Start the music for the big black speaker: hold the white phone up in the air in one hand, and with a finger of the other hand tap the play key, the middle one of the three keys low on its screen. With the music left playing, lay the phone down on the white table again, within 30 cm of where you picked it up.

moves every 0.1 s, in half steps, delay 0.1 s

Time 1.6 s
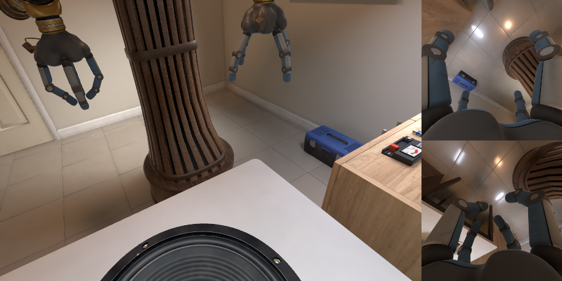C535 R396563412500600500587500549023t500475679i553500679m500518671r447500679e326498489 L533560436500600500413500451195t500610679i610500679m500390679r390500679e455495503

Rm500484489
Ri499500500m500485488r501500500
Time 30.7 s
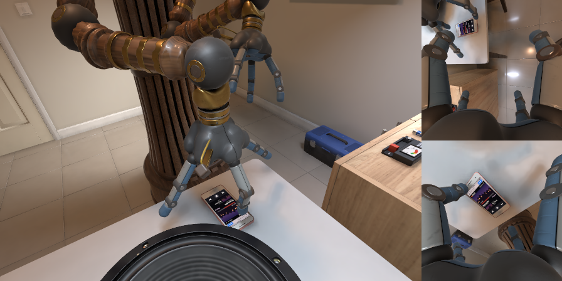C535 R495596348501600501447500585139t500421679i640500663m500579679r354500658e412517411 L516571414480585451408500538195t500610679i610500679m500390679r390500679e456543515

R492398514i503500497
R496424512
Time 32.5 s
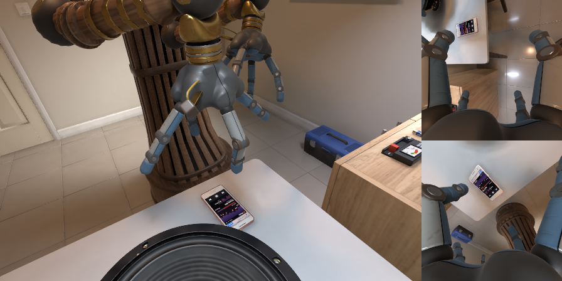C535 R493572351501600502447499585138t500421679i646500657m500579679r354500658e406512408 L516571414480585451408500538195t500610679i610500679m500390679r390500679e456543515

hold
hold
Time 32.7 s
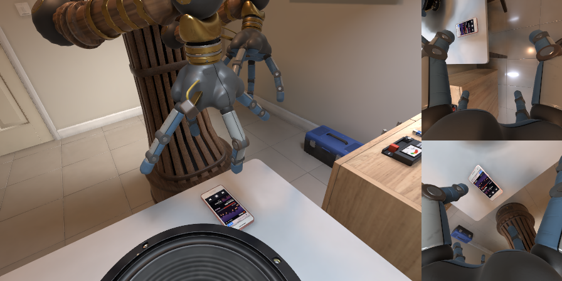C535 R493572351501600502447499585138t500421679i646500657m500579679r354500658e406512408 L516571414480585451408500538195t500610679i610500679m500390679r390500679e456543515

done
